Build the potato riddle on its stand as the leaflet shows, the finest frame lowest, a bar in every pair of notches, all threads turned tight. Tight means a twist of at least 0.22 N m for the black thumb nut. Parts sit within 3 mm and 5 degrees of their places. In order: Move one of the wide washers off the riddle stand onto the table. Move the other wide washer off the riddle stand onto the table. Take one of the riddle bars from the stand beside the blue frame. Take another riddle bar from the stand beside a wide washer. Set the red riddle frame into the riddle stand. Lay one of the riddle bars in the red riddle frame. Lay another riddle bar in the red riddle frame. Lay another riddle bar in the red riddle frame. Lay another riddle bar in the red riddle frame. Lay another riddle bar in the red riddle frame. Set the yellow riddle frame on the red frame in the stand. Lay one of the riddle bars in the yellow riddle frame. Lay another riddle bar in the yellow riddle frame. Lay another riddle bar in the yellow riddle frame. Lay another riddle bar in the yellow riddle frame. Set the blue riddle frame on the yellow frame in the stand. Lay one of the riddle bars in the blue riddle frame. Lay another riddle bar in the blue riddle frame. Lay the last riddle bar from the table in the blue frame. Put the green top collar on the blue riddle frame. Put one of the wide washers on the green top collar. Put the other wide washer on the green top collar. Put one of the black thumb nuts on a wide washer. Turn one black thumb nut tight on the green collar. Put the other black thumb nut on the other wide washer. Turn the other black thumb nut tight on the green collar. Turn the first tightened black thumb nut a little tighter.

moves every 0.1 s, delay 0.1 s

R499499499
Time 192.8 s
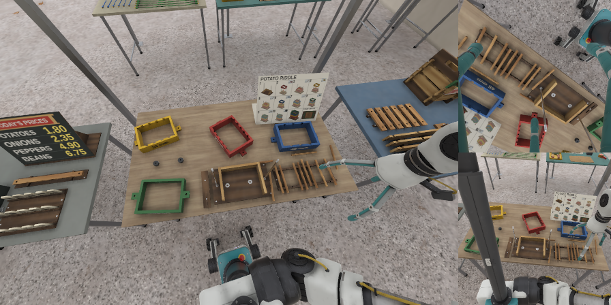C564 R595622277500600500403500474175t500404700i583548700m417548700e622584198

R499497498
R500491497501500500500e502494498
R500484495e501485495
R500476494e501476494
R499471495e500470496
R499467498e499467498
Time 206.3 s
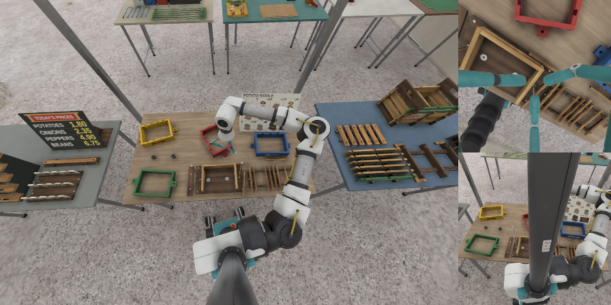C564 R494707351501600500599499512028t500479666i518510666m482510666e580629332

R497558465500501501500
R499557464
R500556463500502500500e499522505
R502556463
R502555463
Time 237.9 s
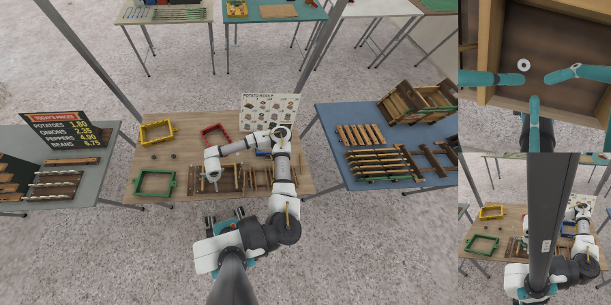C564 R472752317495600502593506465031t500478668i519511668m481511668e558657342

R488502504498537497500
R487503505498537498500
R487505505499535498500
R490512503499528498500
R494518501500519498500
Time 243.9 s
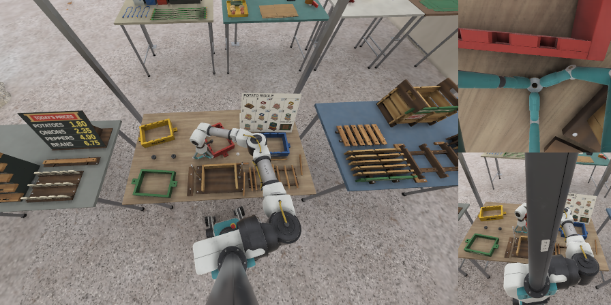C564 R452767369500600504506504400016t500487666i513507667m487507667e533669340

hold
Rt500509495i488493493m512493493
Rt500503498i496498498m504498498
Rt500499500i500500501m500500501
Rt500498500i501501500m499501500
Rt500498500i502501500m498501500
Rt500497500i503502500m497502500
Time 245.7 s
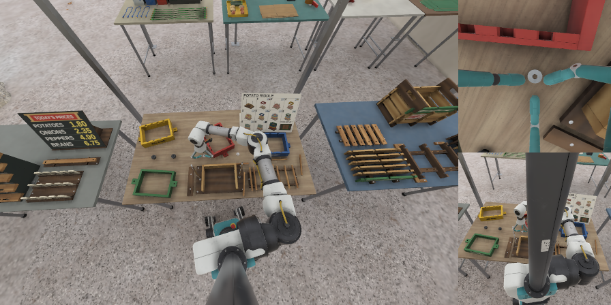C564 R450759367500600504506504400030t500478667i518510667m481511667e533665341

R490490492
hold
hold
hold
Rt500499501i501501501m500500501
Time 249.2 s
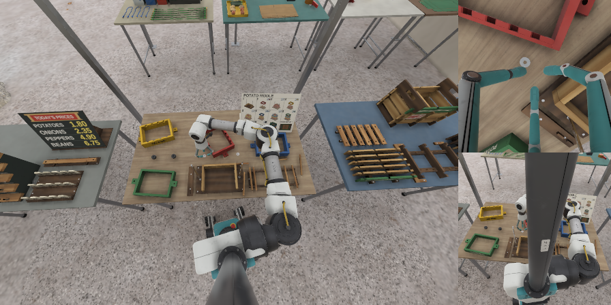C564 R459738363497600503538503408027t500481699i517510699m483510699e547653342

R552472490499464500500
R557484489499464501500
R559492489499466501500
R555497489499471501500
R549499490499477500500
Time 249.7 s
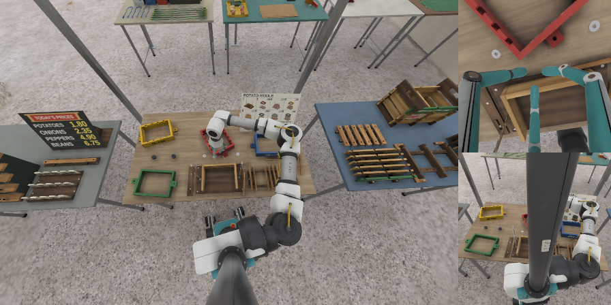C564 R482730359495600500579504439028t500479699i518510700m482510699e572650338

R540499492499484500500
R530499493499489500500
R518499496
hold
R501499499500499499500
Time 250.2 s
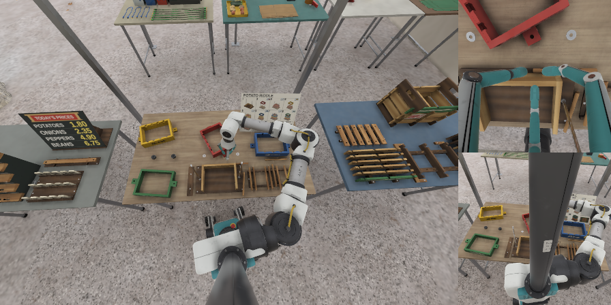C564 R494730356494600499588504453028t500479699i518510700m482510699e584651334

hold
hold
hold
B501505494
B502514483
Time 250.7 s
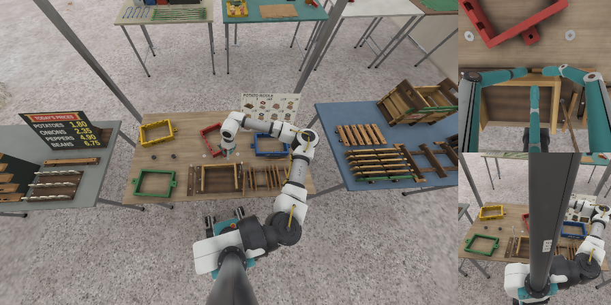C564 R494730356495600498589504454028t500479699i518510700m482510699e583651334

R498499498 B504526471
B506537460
B509547450
B511554441
B512559433
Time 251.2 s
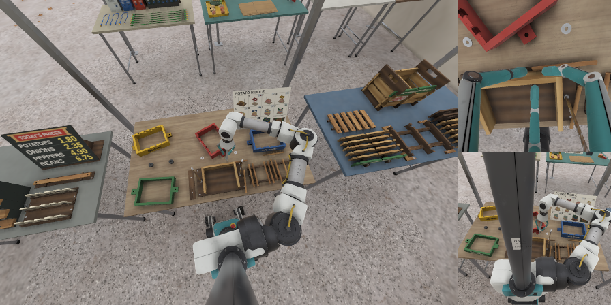C564 R492730355495600499589504454028t500479699i518510700m482510699e579651334

B513563428
B514566426
B514566425
B514565426
B513563429
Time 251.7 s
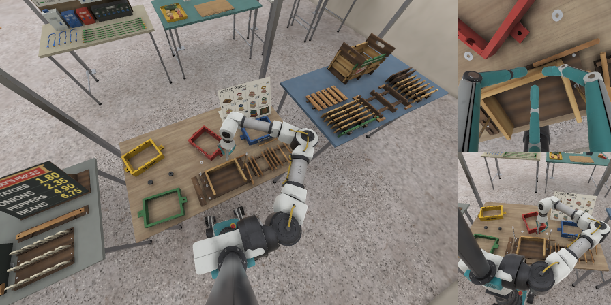C564 R494730356495600499589504454028t500479699i518510700m482510699e583651335

B512559434
B510552442
B509544451
B506535461
B504525472
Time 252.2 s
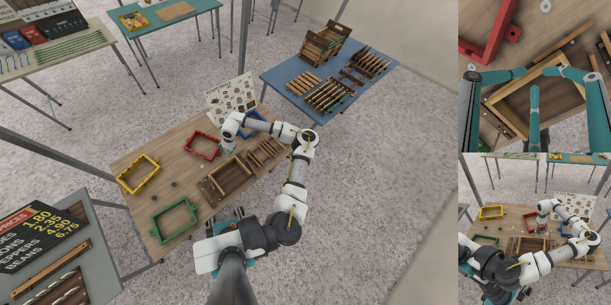C564 R496730357495600499589504454028t500479699i518510700m482510699e587651335

B502514484
hold
hold
hold
R500499499
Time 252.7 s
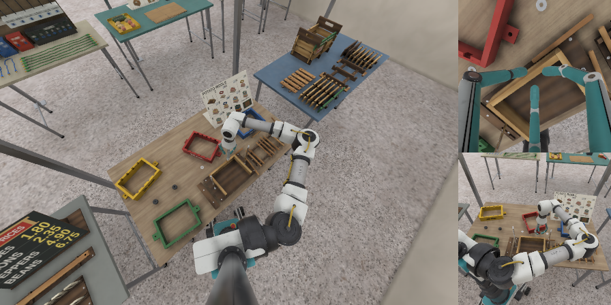C564 R496730356495600498589504454028t500479699i518510700m482510699e585651334

hold
hold
R501486498500498500500
R506473497500497500500
R511457497500494500500
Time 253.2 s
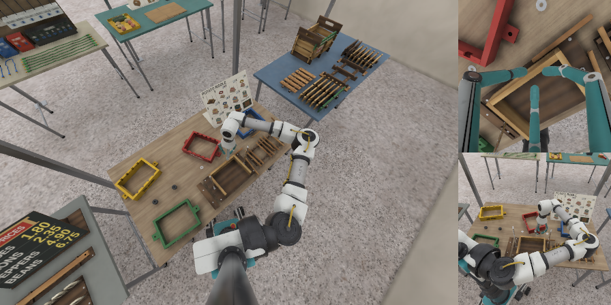C564 R496727356495600498589504455028t500479699i518510700m482510699e585650333

R515447496500492500500
R517439496500489501500
R518435496500487501500
R521434495500486501500e516475488
R525436494500485500500
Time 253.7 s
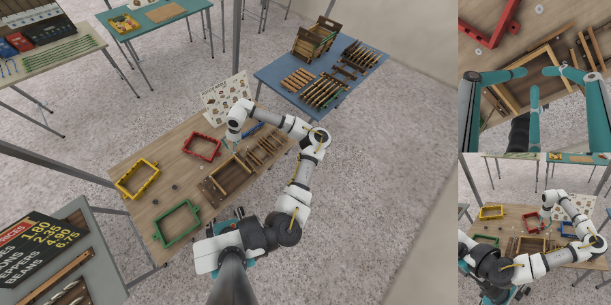C564 R503701355494600498595506471028t500479699i518510700m482510699e592640329

R533441493500484500500
R542449491500483501500
R552464490500482501500
R559480489500481501500
R559503489500481501500
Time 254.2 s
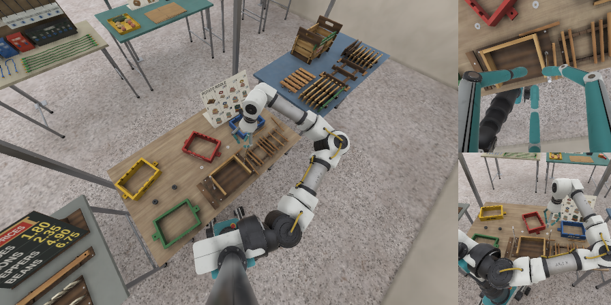C564 R523682352492600497600508497029t500479699i518510700m482510699e605636320

R553524490500482501500
R541544492500482501500
R528556494501482501500e528522472
R516563496501482501500
R508566497501483501500
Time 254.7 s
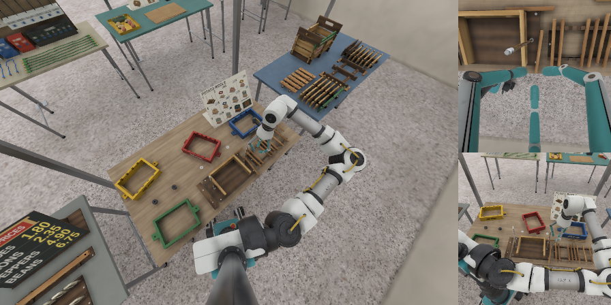C564 R539700349491600495597510524029t500479699i518510700m482510699e619646306

R503567498501484501500
R501567499501485502500
R500567499501486502500
R500566498501487502500
R500561498501489501500e499513500
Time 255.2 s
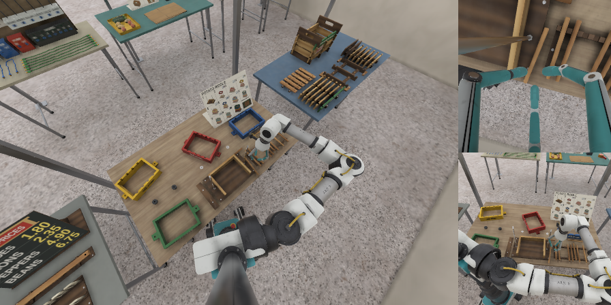C564 R541730349490599494588512546029t500479699i518511700m482510699e621655304

R499555498501492501500
R498544498501495501500
R498534498
R498519498501499500500
hold
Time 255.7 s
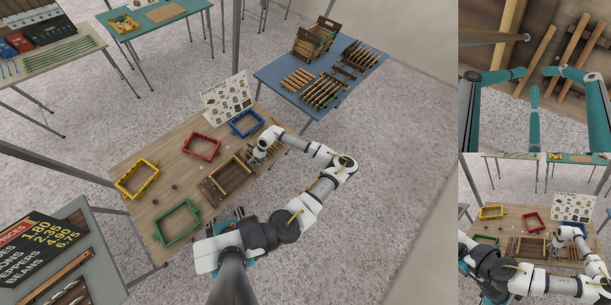C564 R540750348490599493584512553029t500479699i518511700m482510699e620659305

hold
hold
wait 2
R496506499500498500500
R494513499499497500500
R493517499
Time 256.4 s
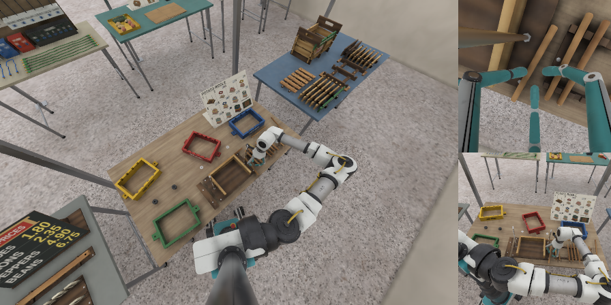C564 R540752348490599494583512554029t500479699i518510700m482510699e619660307

R495515499
R497509498
hold
hold
hold
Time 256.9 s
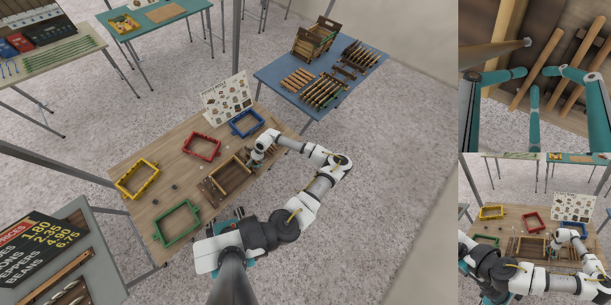C564 R538757348490599493583512555029t500479699i518510700m482510699e618662308

Rt500503500i497498500m502499500
Rt500505500i496497500m504497500
Ri495497500
Rt500505500i495497500m504498500
Rt500505500i495498500m504498500
Rt500499500i495497500m504498500
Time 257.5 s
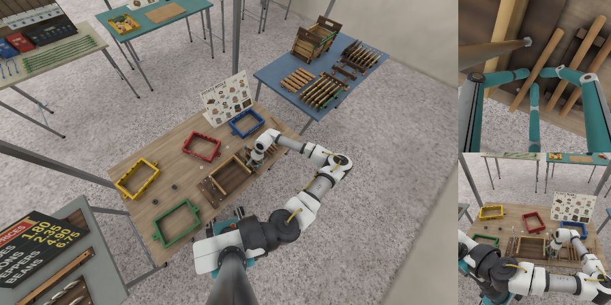C564 R538757348490599493583512555017t500485700i512507700m487508700e618662308

Rt500499500i500499500m505497500
Rm505497500
Rm505497500
Rm505496499
Rm505496499
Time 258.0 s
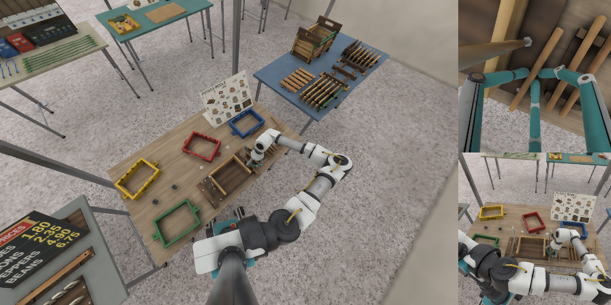C564 R538757348490599493583512555013t500483700i512507700m493506700e618662308

Rt500504499i496498499m503497499
R500497499t500506498i494497498m504496498
R500487500
R504476502i498498499
R517472510501499500500m503495498
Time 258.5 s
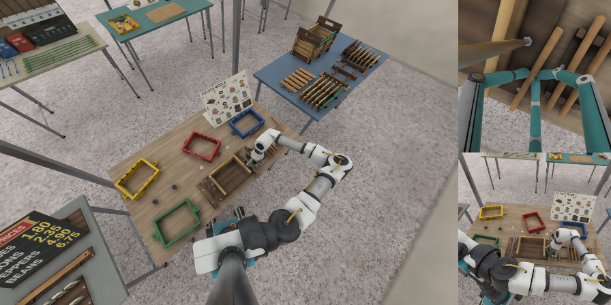C564 R539755348490599493583512555009t500484700i508505699m495505700e619661307

R530476520501499499500
R534482534501498499500
R525485545501498498500
R503489552502498498500i500497500m502494499e480496525
R480492553502498497500
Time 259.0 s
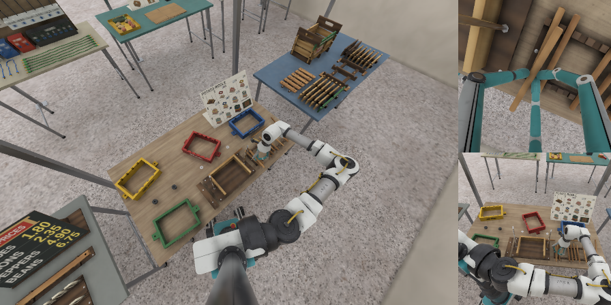C564 R549746361491599494581511557009t500484700i508505699m495505700e618658308

R464495551503497497500
R456497548503497497500
R453499545503497497500
R451501543503497497500
R449503542503497497500
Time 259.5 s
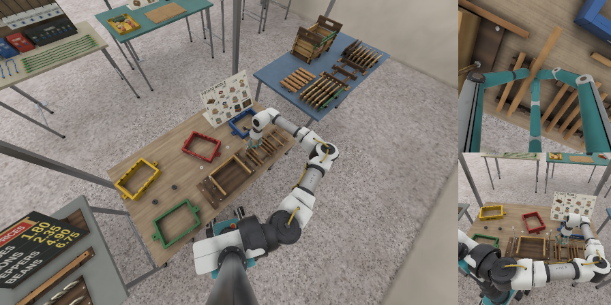C564 R534745383496600496579506561009t500484700i508505699m495505700e597659326

R448505540503498497500
R447508537503498498500
R448512534503498498500
R452515528
R459517522502498499500
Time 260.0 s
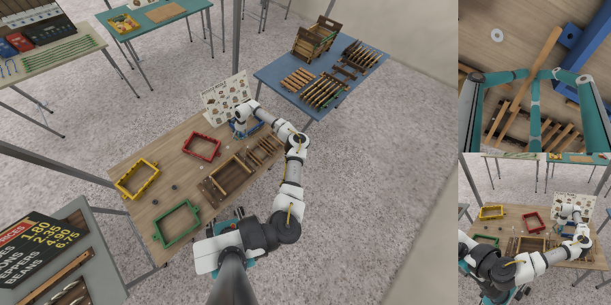C564 R512749401499600498577502564009t500484700i508505699m495505700e570662338

R473520514502499499500
R486520507
R496515501
R499507499
hold
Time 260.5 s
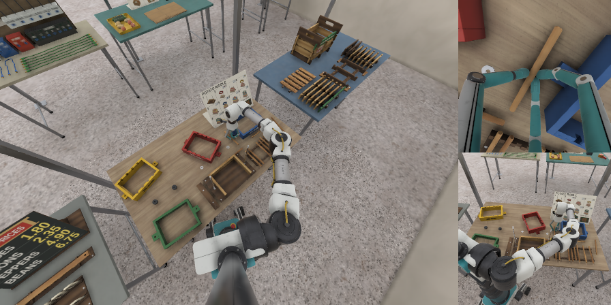C564 R504757406501600499577500564009t500484700i508505699m495505700e561666340

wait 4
R500498498
hold
hold
R500498499
hold
hold
R499501499
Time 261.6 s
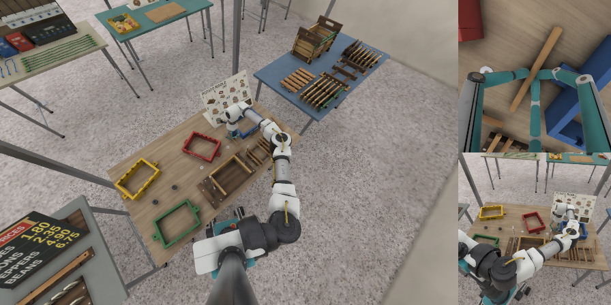C564 R504757406500600500577500564009t500484700i508505699m495505700e561666340

R499504499
R499505498
R500504498
hold
R500500499
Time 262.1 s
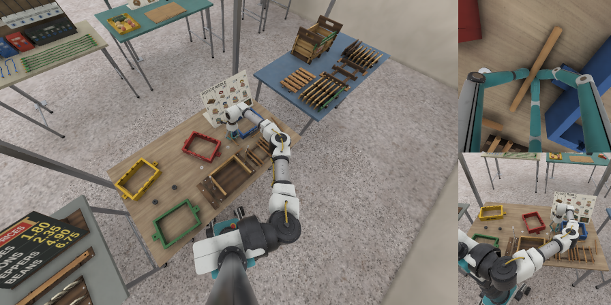C564 R504759406500600500577500564009t500484700i508505699m495504700e561667340

hold
hold
Rt500504499i500498500m501496499
Rt500501500i500499500m500499500
Rt500499500i501500500m499500500
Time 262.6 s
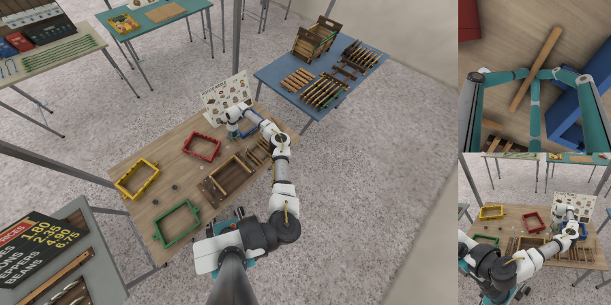C564 R504759406500600500577500564009t500483700i508505699m495504700e561667340

Rt500499500i501501500m499501500
Rt500498500i502501500m498501500
Rt500497500i503502500m497501500
Rt500494500i507504500m492503500
Rt500492500i508504500m486507500
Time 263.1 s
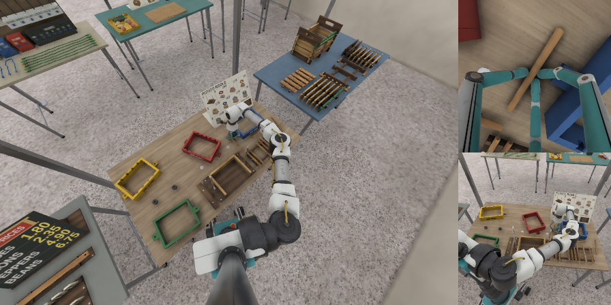C564 R504759406500600500577500564016t500480699i512507699m492506699e561667340

Rt500492500m485507500
Ri504502500m489505500
R499498499t500501500m496501500
R500488498500502500500t500504500i501501500m502499500
R500479496500505500500t500505500m504498500
